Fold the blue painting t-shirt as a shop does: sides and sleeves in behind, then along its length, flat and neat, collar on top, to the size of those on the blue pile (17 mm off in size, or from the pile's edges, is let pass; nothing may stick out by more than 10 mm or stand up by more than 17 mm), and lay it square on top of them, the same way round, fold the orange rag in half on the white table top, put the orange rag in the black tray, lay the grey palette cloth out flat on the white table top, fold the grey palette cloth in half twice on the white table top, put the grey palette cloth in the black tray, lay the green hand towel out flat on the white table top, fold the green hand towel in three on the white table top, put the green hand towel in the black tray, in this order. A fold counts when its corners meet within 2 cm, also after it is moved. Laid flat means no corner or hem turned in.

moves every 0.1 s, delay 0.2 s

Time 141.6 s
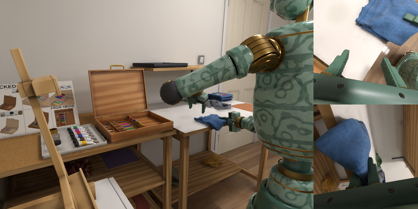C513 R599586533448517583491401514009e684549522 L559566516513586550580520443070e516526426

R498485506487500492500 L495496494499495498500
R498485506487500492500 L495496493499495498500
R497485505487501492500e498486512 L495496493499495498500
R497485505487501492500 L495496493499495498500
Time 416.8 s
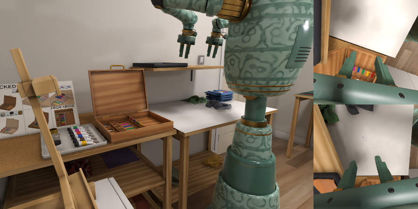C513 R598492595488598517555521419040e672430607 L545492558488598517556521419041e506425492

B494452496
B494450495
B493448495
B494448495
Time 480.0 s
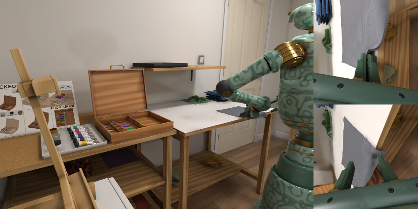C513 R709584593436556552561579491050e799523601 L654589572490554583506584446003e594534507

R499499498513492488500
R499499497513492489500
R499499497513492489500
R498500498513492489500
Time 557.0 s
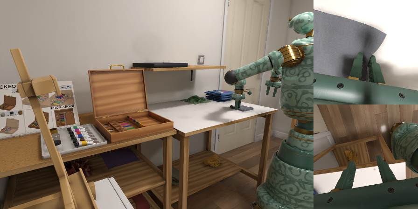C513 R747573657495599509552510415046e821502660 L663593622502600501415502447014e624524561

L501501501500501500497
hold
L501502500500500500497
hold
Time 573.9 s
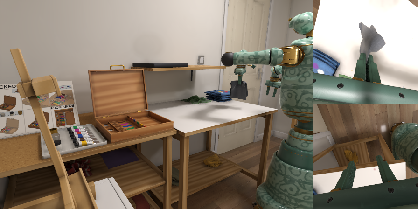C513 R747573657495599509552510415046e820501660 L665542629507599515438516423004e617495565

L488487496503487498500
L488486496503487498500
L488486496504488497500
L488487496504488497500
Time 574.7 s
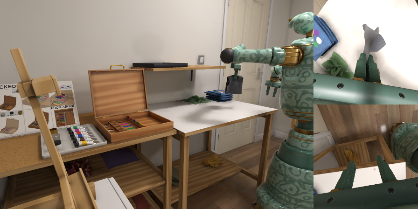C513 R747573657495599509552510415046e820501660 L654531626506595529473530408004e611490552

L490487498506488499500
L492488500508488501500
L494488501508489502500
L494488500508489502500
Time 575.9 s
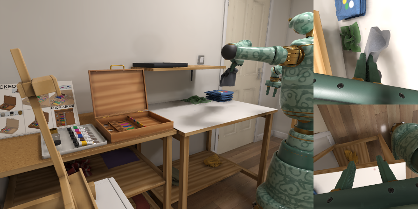C513 R747573657495599509552510415046e820501660 L644516625482581556518559421004e608484539

L493488499508489502500
L493488499508489501500
L493488499508489501500
L493488499508489502500
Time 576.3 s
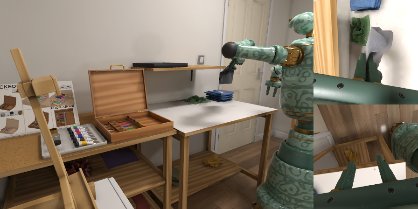C513 R747573657495599509552510415046e820501660 L640511625470573561529568433004e608482539

L496492499505493502500
hold
hold
hold
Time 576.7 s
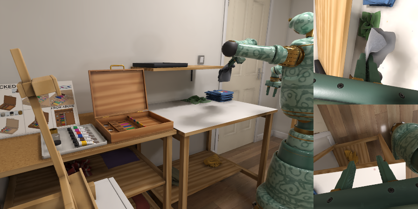C513 R747573657495599509552510415046e820501660 L638507625461567563535574443004e609480540

hold
hold
R500497500 L501497500
R500492500e501496498 L501492499e501495500
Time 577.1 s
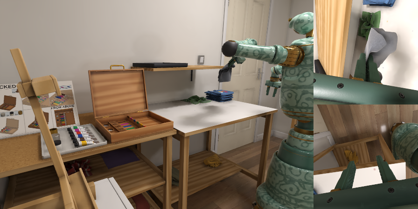C513 R747573657495599509552510415046e820501660 L638507625461567563535574443004e609480540

R500486500e502491496 L500486499e502490498
R501482499e502485495 L501481498e503484497
R501478498e501481495 L501477498e503480497
R500473499e502478495 L500473500501500500500e503477497
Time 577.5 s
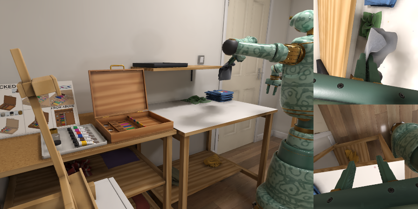C513 R747569657494599509552510415046e821499659 L638503624461567563535574443004e609478539

R500471500e502477496 L500471500e504475497
R501475500e502479496 L501474500e503477498
R501477500e501480496 L501476499e503479498
R500477500e501479497 L500478500e503479498
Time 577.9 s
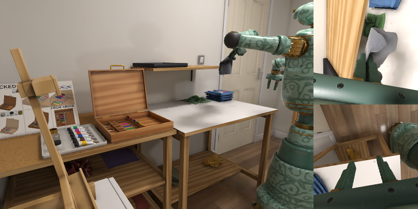C513 R747557657494599509552510415046e821490658 L638491624461566564535575444004e611468538

R500479500e500480497 L499480500e502480498
R500480499e500480497 L500480499e502480498
R500479499e500480497 L500478499e502480499
R500478500e500480497 L500478499e502480499
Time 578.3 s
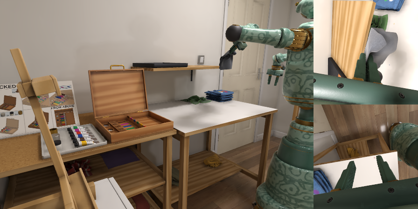C513 R747548657495599509552510415046e822481656 L638482624461566564535575444004e612459537

R500477500e501479497 L500477500e502479499
R500476500e501478497 L500476500e502477499
R500476500e500478498 L500477500e502478499
R500480499e500481498 L500480500e502481500
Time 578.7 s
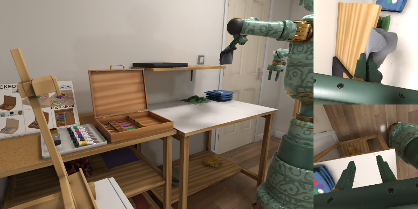C513 R747539657494599509552510415046e822472655 L638472624461566564535575444004e613450536

R500480499e500482498 L500480500e502481500
R501480500e501482498 L500480500e502481500
R501481500e501483498 L501482499e501483500
R500484500e500484498 L501484499e501484500
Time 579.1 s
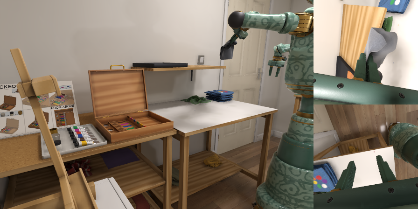C513 R747529657494599509552510415046e822464654 L638463625461566564535575444004e614441536

R500487500e499486498 L500487500e501485500
R500493499e500493498 L500492500e501492501
L500497500
hold
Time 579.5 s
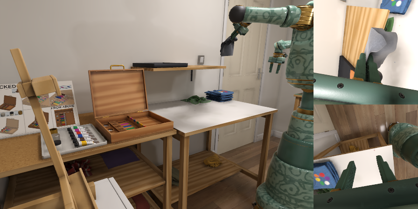C513 R747523657495599509552510415046e822457653 L638457625461566564535575444004e614434536

hold
hold
hold
hold
hold
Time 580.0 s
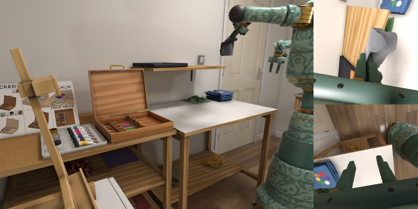C513 R747523657495599509552510415046e822457653 L638457625461566564535575444004e614434536

hold
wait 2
B500501500
B500504498
R500499500 B499509496
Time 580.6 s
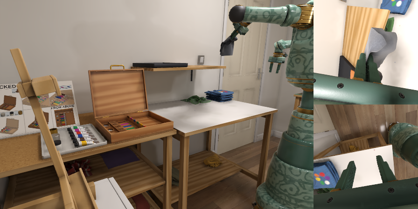C513 R747523657494599509552510415046e822457653 L638457625461566564535575444004e614434536

B499515494
B499521492
B499526489
B498530488
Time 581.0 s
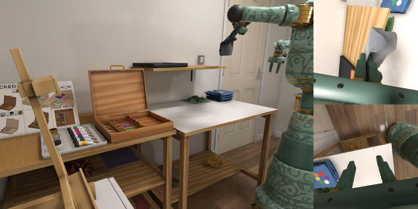C513 R745523655494599509551510415046e820457650 L636457624461566564534575443004e611434535

B498535486
B498539484
B498542483
B498546482
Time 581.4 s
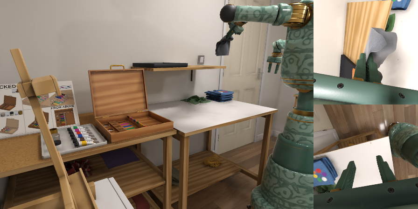C513 R738523647495599509548510413046e813457640 L628457620464566566532575442004e600434532

B498549480
B498551479
B498553478
B498555478
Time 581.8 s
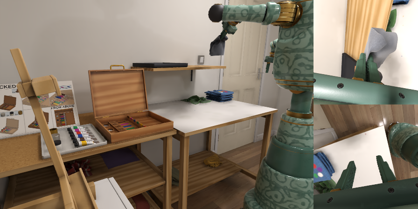C513 R727523636495599509543510410046e802457625 L615457615468566567529575440004e584434530

L500499500499500500500 B498557477
B498557477
L499500499 B498556477
B497554478
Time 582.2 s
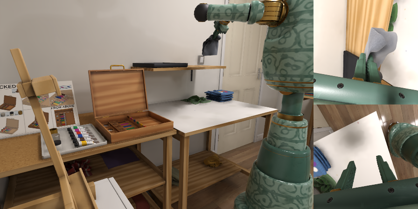C513 R713523624496599509537510408046e788457608 L600457611472567569525574438004e563434528

B497554478
L501499500 B498553479
B498550480
B498547481
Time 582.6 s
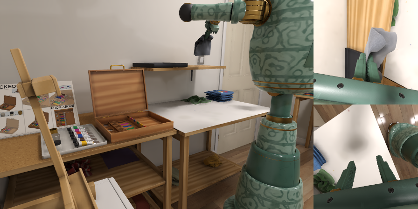C513 R699523612497599510530510405046e772457592 L586457607477567571520574436004e543434527

B498544482
B498540484
B498536485
B499531487
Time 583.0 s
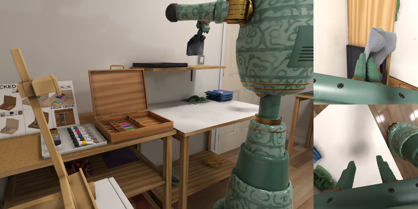C513 R686523604497599510525510404046e758456579 L572457605481567572517574435004e525434527

B499527489
B499523491
B499517493
B499511495
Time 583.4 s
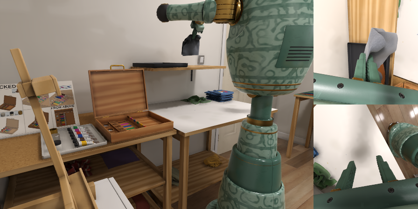C513 R678523599498599510522510403046e748456571 L564457604484567572515574434004e513434528

B499506498
hold
hold
hold
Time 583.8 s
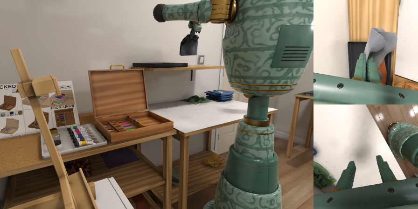C513 R675523597498599510520510403046e744456568 L561457604485567573514574434004e508434528

hold
hold
hold
hold
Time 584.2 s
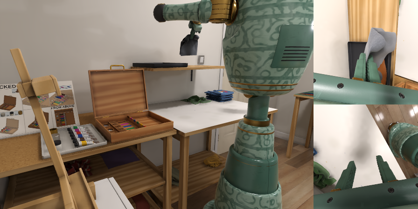C513 R675523597498599510520510403046e744456568 L561457604485567573514574434004e508434528

hold
hold
hold
hold
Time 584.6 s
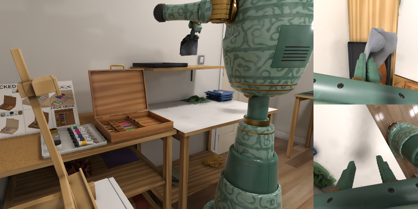C513 R675523597498599510520510403046e744456568 L561457604485567573514574434004e508434528

hold
hold
hold
hold
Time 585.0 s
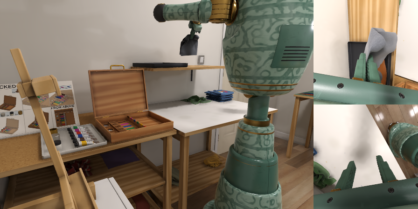C513 R675523597498599510520510403046e744456568 L561457604485567573514574434004e508434528

hold
hold
hold
L488501507501497500500
L476502515501495501500
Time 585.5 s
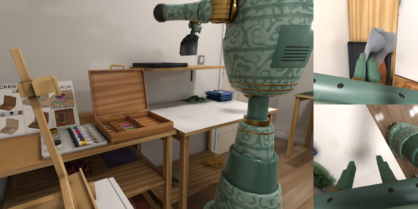C513 R675523597498599510520510403046e744456568 L561457604485567573514574434004e508434528

L471502518501494501500
L470502518502493500500
L470502518502493500500
L471501517502493501500
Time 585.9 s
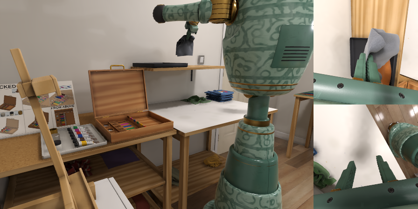C513 R675523597498599510520510403046e744456568 L553458609480566572517575436004e507435527

L471502518502493501500
L471502518502493501500
L471502518502493501500
L472502518502494501500
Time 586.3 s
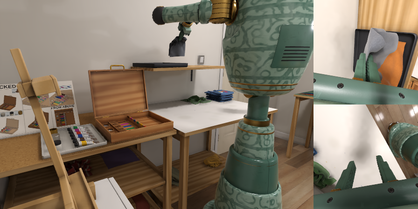C513 R675523597498599510520510403046e744456568 L541459617472565571523576440004e507438527

L472501517502494501500
L471501517502493501500
L471501517502493501500
L473502518502494500500
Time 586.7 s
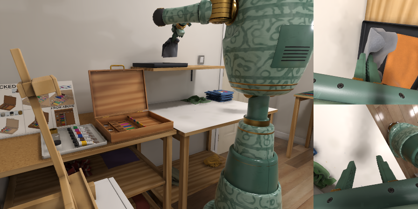C513 R675523597498599510520510403046e744456568 L528460625465563569528578444004e508439528

L477503517502496501500
L482503516503498502500
L485503516504500502500
L485504516504500502500
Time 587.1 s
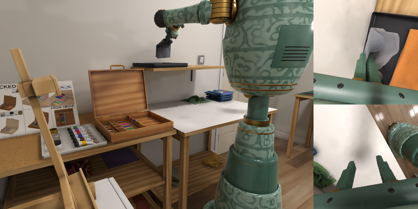C513 R675523597498599510520510403046e744456568 L516461632458561567532579448004e510441531

L485505516504500503500
L485504516504501503500
L484504516504501502500
L484504515505500502500
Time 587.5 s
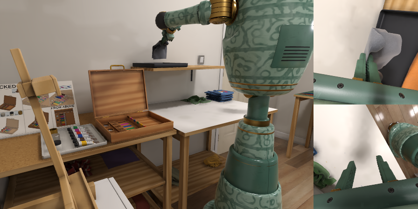C513 R675523597498599510520510403046e744456568 L509463639456557570530583452004e511443533

L485504515505500502500
L485504516504500502500
L485504516503500502500
L485504516504500502500
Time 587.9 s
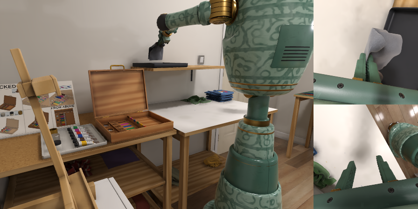C513 R675523597498599510520510403046e744456568 L503465646455551573527586457004e513445535

L485504516504500503500e509499509
L486503515504500503500e510499511
L491501509
hold
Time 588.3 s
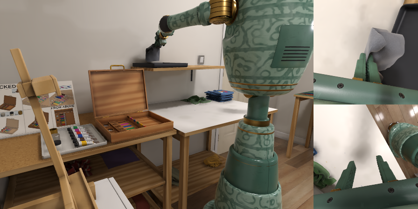C513 R675523597498599510520510403046e744456568 L496468653453546575524589461004e517446540

hold
hold
hold
hold
